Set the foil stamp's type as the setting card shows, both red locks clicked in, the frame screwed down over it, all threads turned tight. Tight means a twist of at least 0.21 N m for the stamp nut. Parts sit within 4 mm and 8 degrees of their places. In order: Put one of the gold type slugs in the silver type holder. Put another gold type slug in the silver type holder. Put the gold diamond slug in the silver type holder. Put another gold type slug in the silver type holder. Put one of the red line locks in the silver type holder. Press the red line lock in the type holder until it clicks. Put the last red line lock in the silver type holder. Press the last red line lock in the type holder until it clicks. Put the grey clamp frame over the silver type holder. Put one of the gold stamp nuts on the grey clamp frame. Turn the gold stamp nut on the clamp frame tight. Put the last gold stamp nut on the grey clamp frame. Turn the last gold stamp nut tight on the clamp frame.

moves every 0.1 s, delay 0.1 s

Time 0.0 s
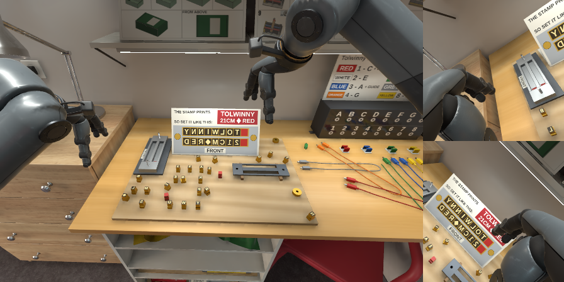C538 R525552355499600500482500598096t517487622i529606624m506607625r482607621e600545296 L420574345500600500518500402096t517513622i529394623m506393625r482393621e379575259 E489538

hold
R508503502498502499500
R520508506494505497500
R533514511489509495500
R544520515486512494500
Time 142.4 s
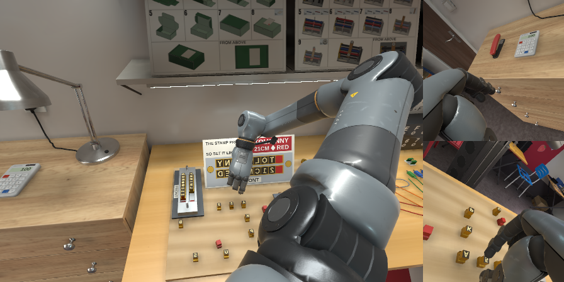C538 R523630358491600502462499407007t517530624i525563625m506544575r487540566e568529328 L361574269500600500577500436096t517513622i529394623m506393625r482393621e386576177 E449538

R541500494501541503500e512472470
R542501495501541503500e511477470
R541501495502541503500e509481471
R541501496502541502500e508483472
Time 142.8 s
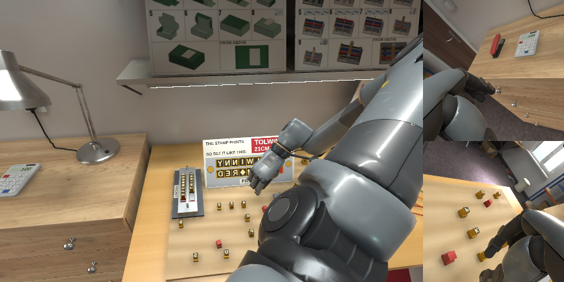C538 R541630356491599510415497447007t517530624i525563625m506544575r487540566e573517315 L361574269500600500577500436096t517513622i529394623m506393625r482393621e386575177 E449538

R540501497502541501500e509487473
R540503498502540501500e507490475
R539503500503540501500e502490482
R539503503503540500500e497489490
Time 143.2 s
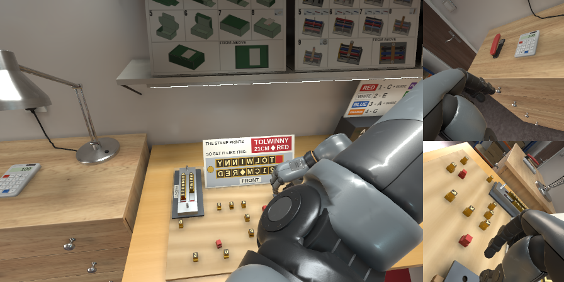C538 R560630355497598517400496505007t517530624i525563625m506544575r487540566e576511304 L361574269500600500577500436096t517513622i529394623m506393625r482393621e386575177 E449538

R539504506503541499500e495491496
R537506511503541499500e495495501
R534508515503540499500e495499506
R525509519502535498500e498502507
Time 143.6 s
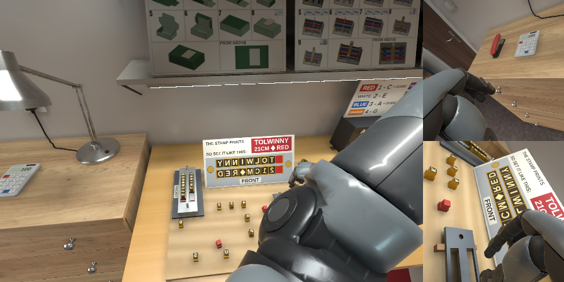C538 R577632358509598520422494562007t517530624i525563625m506544575r487540566e574507302 L361574269500600500577500436096t517513622i529394623m506393625r482393621e386576177 E449538

R516509522501531498500e501505505
R510507523501528499500e497505511
R505506522501524498500e492504517
R500505518501519498500
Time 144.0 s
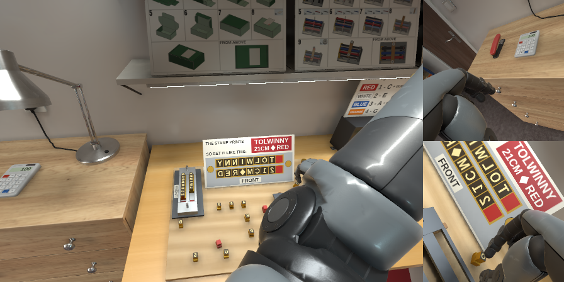C538 R584636367517597516458493590007t517530624i525563625m506544575r487540566e573509306 L361574269500600500577500436096t517513622i529394623m506393625r482393621e386576177 E449538

R498503510
R499501504500502499500
R500500501
hold
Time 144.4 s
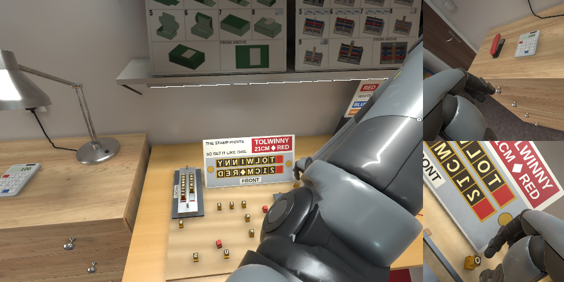C538 R584637370520597514469493595007t517530624i525563625m506544575r487540566e572510310 L361574269500600500577500436096t517513622i529394623m506393625r482393621e386576177 E449538

hold
hold
hold
R500501501
hold
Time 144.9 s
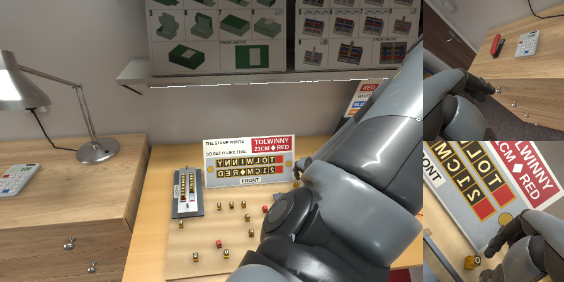C538 R584637370520597514469493595007t517530624i525563625m506544575r487540566e571510310 L361574269500600500577500436096t517513622i529394623m506393625r482393621e386576177 E449538

R500500500
hold
hold
R497502501500501500500t500498500i500502500
R494505502
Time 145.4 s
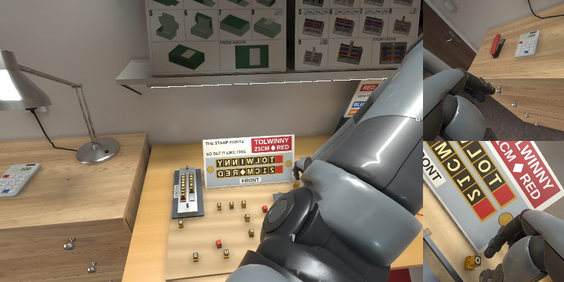C538 R584637371521597514469493595007t517530624i525563625m506544575r487540566e571510310 L361574269500600500577500436096t517513622i529394623m506393625r482393621e386576177 E449538

R494509501
R496510501
R498509501
R500507500
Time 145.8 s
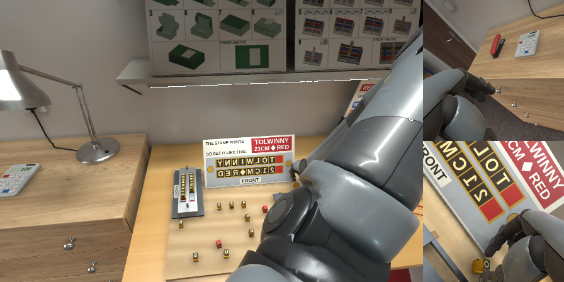C538 R581641371520597514470493595010t517528624i525565625m506544575r487540566e571512313 L361574269500600500577500436096t517513622i529394623m506393625r482393621e386576177 E449538

R500504499
hold
R500500500
hold
Rt500503500i500498500
Rt500506500i500494500
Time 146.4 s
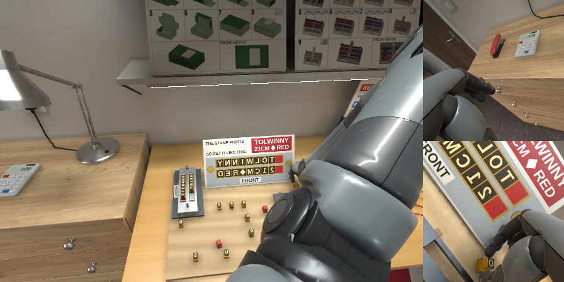C538 R581642371520597514470493595010t517528624i525565625m506544575r487540566e571514315 L361574269500600500577500436096t517513622i529394623m506393625r482393621e386576177 E449538

Rt500506500
Rt500506500i500494500
Rt500506500i499494500
Rt500504499i499495499
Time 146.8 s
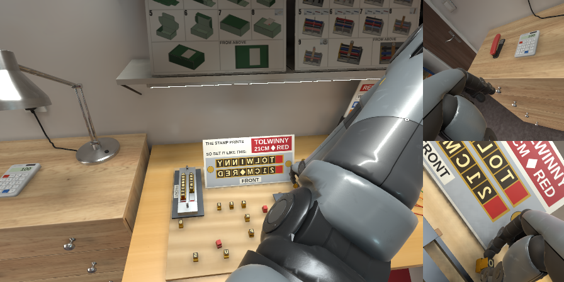C538 R581642371521597514470493595002t517533624i525560625m506544575r487540566e571514315 L361574269500600500577500436096t517513622i529394623m506393625r482393621e386576177 E449538

Rt501508497i499491496m500500498r500500498
Rt502513495i499487494m500500497r500500497
hold
R500489500t503514496i499487495m500500497r500500497
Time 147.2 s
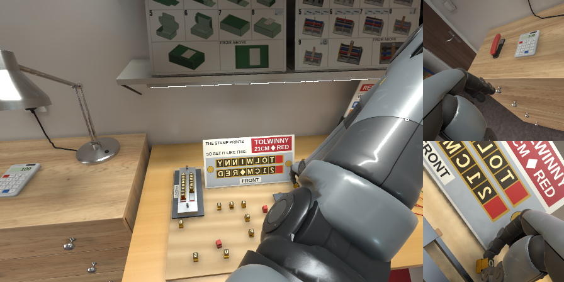C538 R581643371520597514470493595000t516534624i524558625m506544573r487540565e571514315 L361574269500600500577500436096t517513622i529394623m506393625r482393621e386576177 E449538

R500475500m500500497r500500497
R497471499501493499500i499486495m500500497
R493475498501482500500m500500497r500500497e509488472
R488482497500476500500
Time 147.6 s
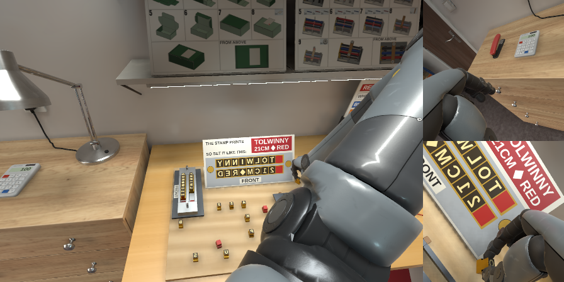C538 R581634371521597515466493594000t516535624i524558625m506544569r487540561e571508309 L361574269500600500577500436096t517513622i529394623m506393625r482393621e386576177 E449538

R484487497500474500500m500500497r500501497e506496485
R481488497500473500500e493494501
R474490497499468501500m500500497e487494511
R466491495499462501500r500501499e487498516
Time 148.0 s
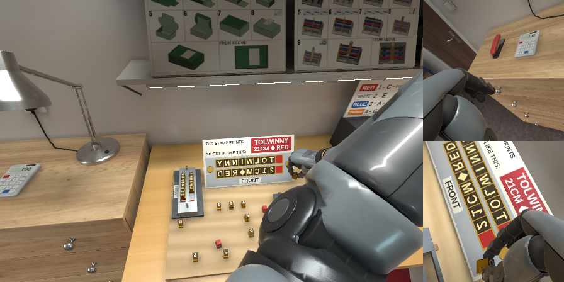C538 R575627371515596522433494574000t516535624i524558625m506544566r487541558e572505302 L361574269500600500577500436096t517513622i529394623m506393625r482393621e385576177 E449538

R463493494499459501500
R464495494499458501500
R464497494499458501500
R464497495499458501500
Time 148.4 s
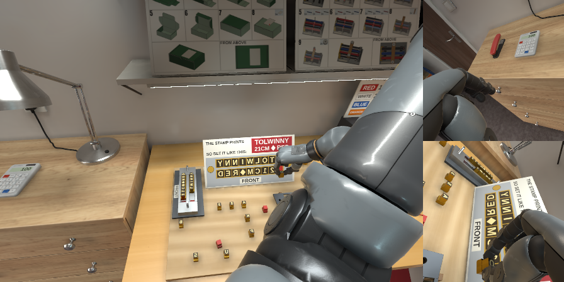C538 R559624370501597525403495524000t516535624i524558625m506544564r487542557e567505309 L361574269500600500577500436096t517513622i529394623m506393625r482393621e386576177 E449538

R463498495499458501500
R463499496499458501500
R463499496499458501500
R463499496499459500500
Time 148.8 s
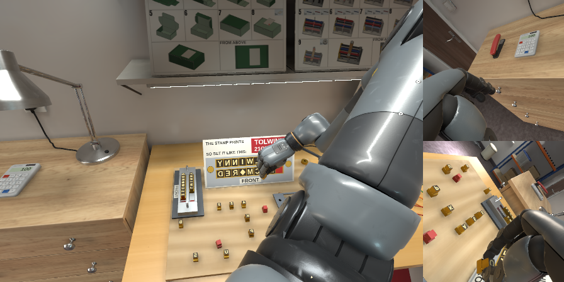C538 R543623368486597520407495463000t516535624i524558625m506544564r487542557e566509316 L361574269500600500577500436096t517513622i529394623m506393625r482393621e386576177 E449538

R462500496500459500500t505514496m500501499r500501499
R461500497500458501500
R461500497499458501500
R462501497499459500500
